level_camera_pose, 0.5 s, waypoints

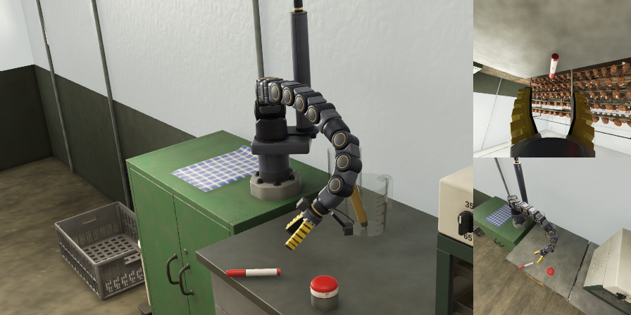R 65 748 1351, -70 71 6, -9 0 -100, 56. Camera 856, -3 37 93, 100 9 0
R516687588430571506491500400056

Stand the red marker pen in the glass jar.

R514690586430571506491500400041
